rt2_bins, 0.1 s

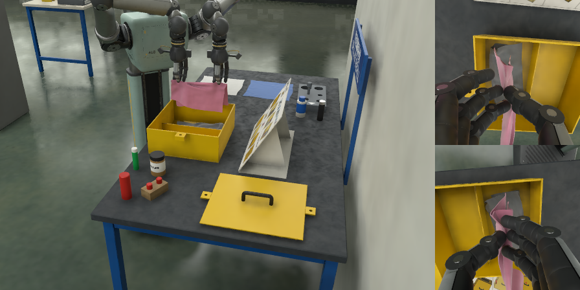R 419 -35 260, -1 -1 -100, -75 66 0, 0, tips 0 -11 145, 23 1 145, 0 6 148, -23 -3 145. L 540 104 263, 1 0 -100, 75 -67 1, 0, tips 0 4 144, 23 -25 146, 0 -13 147, -23 -1 145. Base. Camera 2048 -724 912, -76 42 -49, 47 88 1

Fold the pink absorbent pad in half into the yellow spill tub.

0 130 126 124 128 128 128 254 128 128 128 128 128 128 128 128 128 128 128 128 130 126 124 128 128 128 255 128 128 128 128 128 128 128 128 128 128 128 128 128 128 128
